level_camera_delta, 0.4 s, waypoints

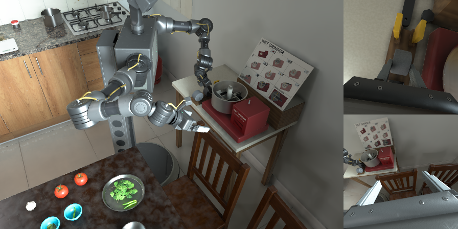R 98 812 849, 70 59 41, 54 -5 -84, 110. L 248 1241 1634, 35 91 20, 50 0 -87, 45. Base. Camera 1314, -1 67 74, 100 1 0

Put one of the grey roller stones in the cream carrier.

R499500500 L507338487500500500490 B500500500
